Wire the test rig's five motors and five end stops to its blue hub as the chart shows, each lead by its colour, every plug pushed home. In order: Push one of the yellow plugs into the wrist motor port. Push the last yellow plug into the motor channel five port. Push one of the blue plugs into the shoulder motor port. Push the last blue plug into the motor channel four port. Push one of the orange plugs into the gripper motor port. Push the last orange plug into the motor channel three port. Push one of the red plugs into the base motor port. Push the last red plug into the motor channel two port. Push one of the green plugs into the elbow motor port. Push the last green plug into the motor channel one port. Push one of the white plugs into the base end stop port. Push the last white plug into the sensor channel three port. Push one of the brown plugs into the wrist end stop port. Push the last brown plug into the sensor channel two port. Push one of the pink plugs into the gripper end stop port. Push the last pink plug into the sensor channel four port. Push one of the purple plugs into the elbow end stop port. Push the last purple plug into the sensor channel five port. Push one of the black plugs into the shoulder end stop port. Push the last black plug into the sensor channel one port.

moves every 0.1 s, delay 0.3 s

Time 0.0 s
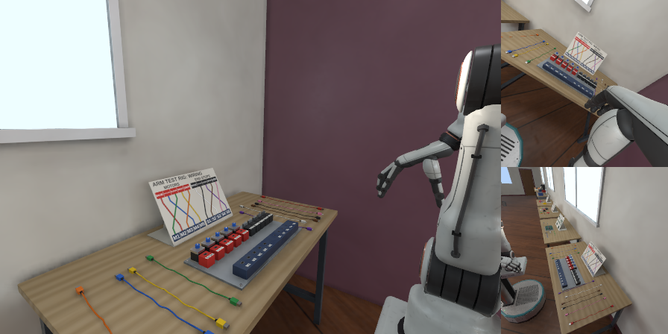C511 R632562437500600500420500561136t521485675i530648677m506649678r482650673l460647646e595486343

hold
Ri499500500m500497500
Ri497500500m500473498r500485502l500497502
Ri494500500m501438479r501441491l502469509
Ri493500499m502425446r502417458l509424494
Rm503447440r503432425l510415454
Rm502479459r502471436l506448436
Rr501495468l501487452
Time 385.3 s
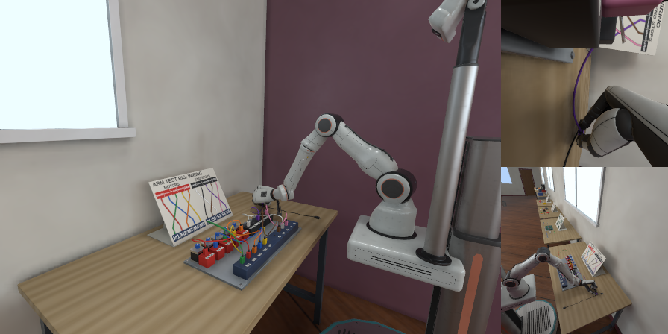C511 R519629606508557582402489517000t516549677i523576679m509562591r486559581l469559573e588504514

Rt508513497
hold
hold
hold
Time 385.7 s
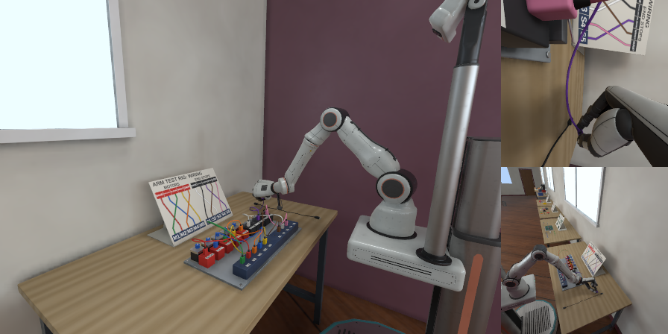C511 R519621605508557582402490517000t515550677i526576679m509564589r486561579l469560572e591499511

R501497500
R502485499t505516495
R503469498
R504451497499501501500t504518495i503484495
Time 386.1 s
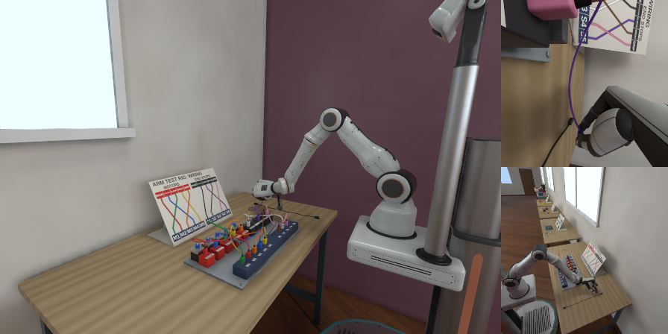C511 R519622605508557582402490517001t517548678i523576679m509564589r486561579l469560572e591499511

R505439494497504504500
R510439481492512514500t504520494i503482493
R515444467486520525500t505523493i503480493
R519451459482525531500t505526492i503478491
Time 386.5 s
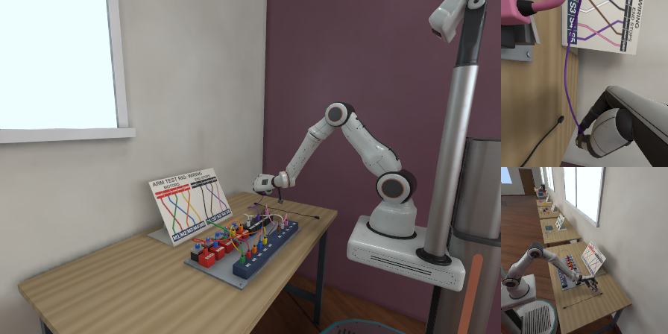C511 R520609605508557582402489517001t517548677i523575679m509564589r486561579l469560572e597492506

R520456457481527532500t505527491i504475490
R522467456482528531500t506529491i505473489
R523475455482528531500
R524484453482529532500t509526492
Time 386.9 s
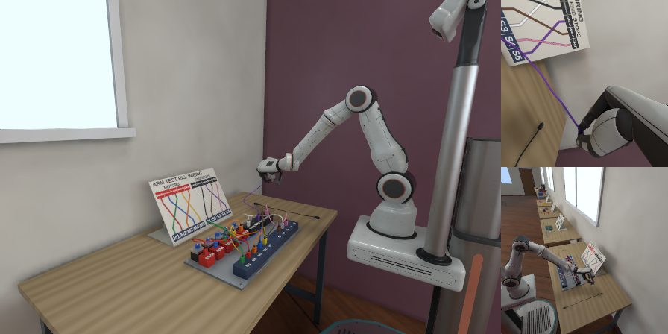C511 R524589594506570571414468539000t516548677i524575679m509564589r486561579l469560572e612478489

R525493452483529531500t512526492
R526503450483529530500
R526510448483529530500
R526518446484530530500
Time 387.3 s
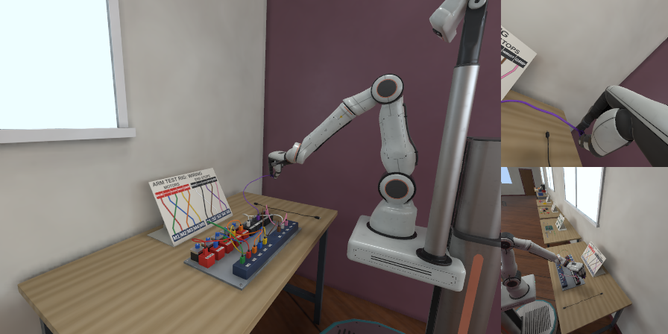C511 R532575571487586550468449580000t511551676i524575679m509564589r486561579l469560572e627472475

R527526443484531528500
R527533441484532527500
R525538443485530524500
R520552461489521514500
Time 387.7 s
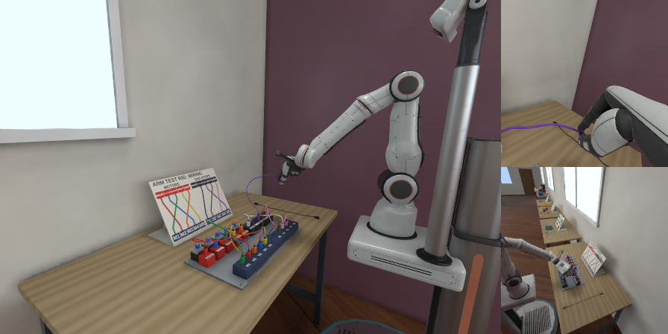C511 R540577550466584542520463591000t512550676i524575679m509564589r486561579l469560572e636471468

R515564482494510505500
R508557496
R505541500497500499500
R503521500
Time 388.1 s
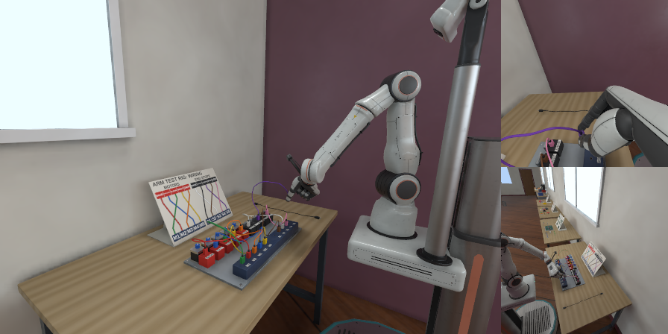C511 R549591525452575546567497574000t512550676i524575679m509564589r486561579l469560572e627472467

R502507500t513527491
hold
Rt512521494i503479492
Rt511514497i502486495
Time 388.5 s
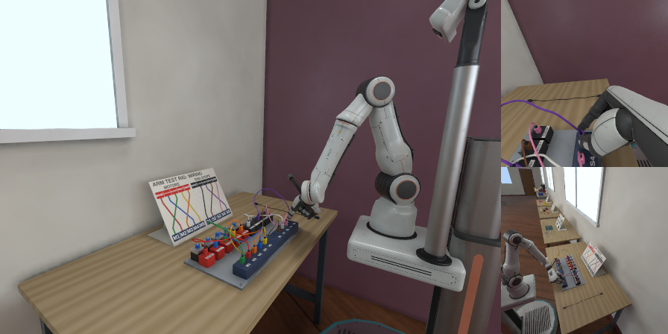C511 R552613523453575546570501571000t512550676i524575679m509564589r486561579l469560572e609476467

Ri501486495
Rt508515496
R501500501
hold
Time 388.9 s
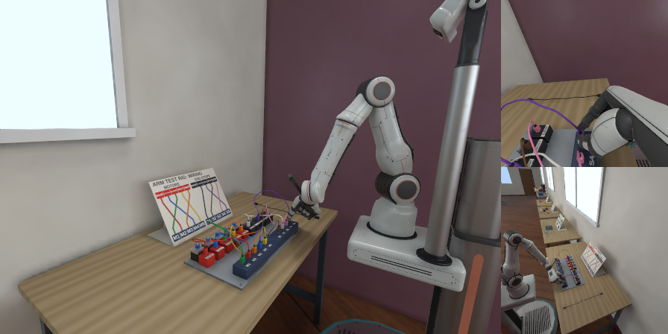C511 R552613523453576545570501571000t515550677i525576679m509564589r486561579l469560572e610476467

R501500501t504516496
hold
hold
hold
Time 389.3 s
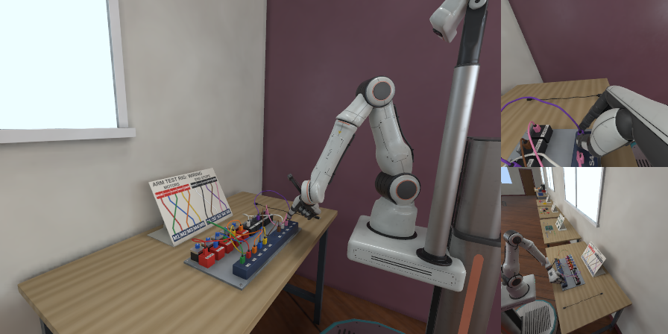C511 R552613523453576545570501571001t517549677i523576679m509564589r486561579l469560572e610476468

R500502501499500498500
R499505501497500496500
R499505501t504515496i503484495
R500504501499500499500
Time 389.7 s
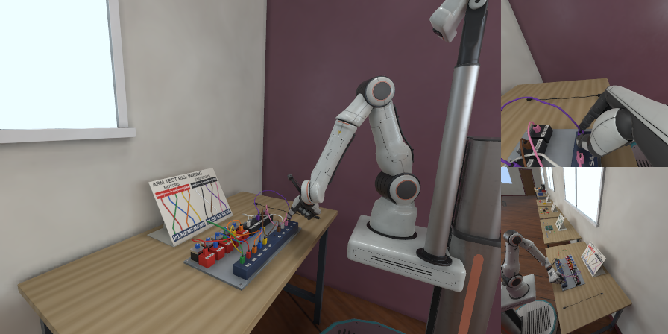C511 R552613523453576545570501571001t516548677i523576679m509564589r486561579l469560572e610476468

R501503500
R501503500t503516496
R501503500
hold
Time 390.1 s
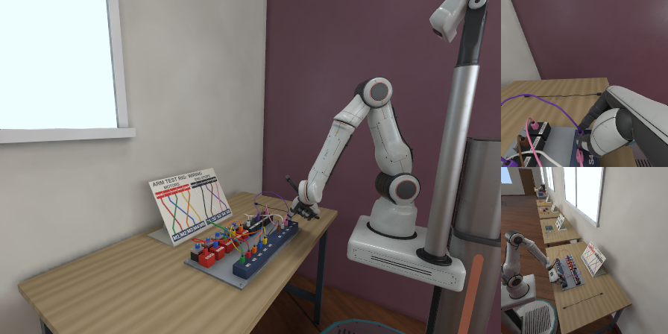C511 R552615524456579543570500571000t516548677i524576679m509564589r486561579l469560572e608477468

R501502501t503520494i502484494
Rt503522493i502482493
Rt504525492i503479492
Rt504526492i504476491
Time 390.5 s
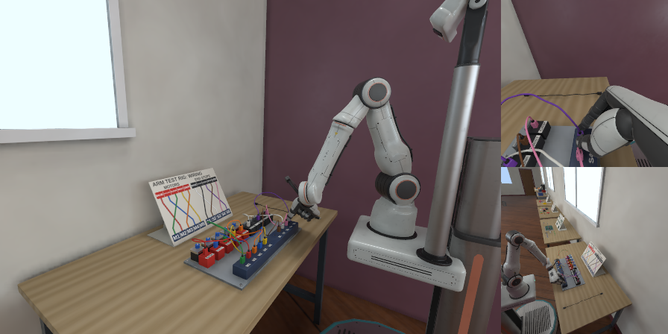C511 R552616523456579543570500571001t516547678i524575679m509564589r486561579l469560572e607477468

Rt504528491i504474489
Ri502473489
Ri499475489
Rt508534488i502470486
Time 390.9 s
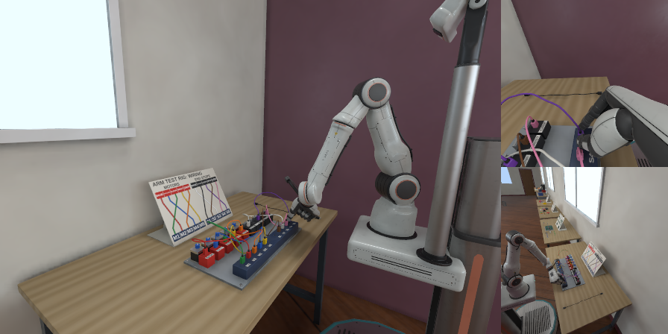C511 R552616523456579543570501571000t515549677i526575679m509564589r486561579l469560572e607477468

R504502501t509535487i504467485
Ri503468485
R504504501t510535487
R503506501
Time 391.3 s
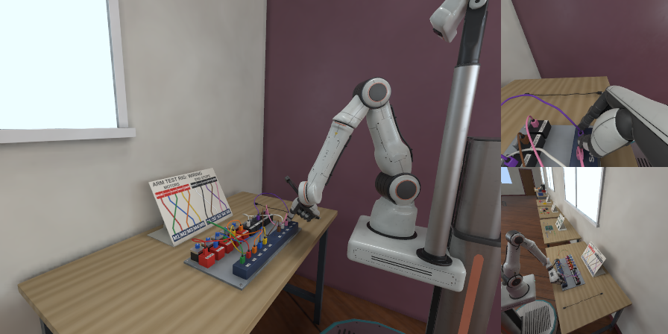C511 R551616523456579543570501571000t513549677i526573679m509564589r486561579l469560572e607477468

R503507502
R502508502
R502510502t512535487i505467485
R503511502
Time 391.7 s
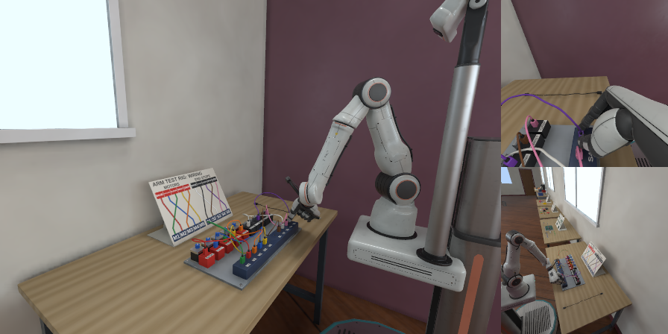C511 R552617523455579543570501571000t513549677i525574679m509564589r486561579l469560572e606477468

R503512502
R502513502
hold
hold
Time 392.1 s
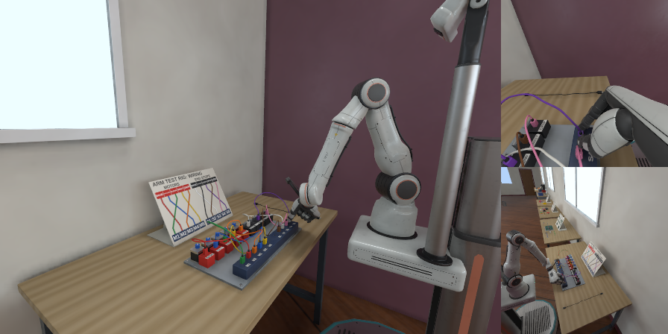C511 R552617523455578543570501571000t514548677i525573678m509564589r486561579l469560572e605478468

hold
R501508502
R501504502
R501501502
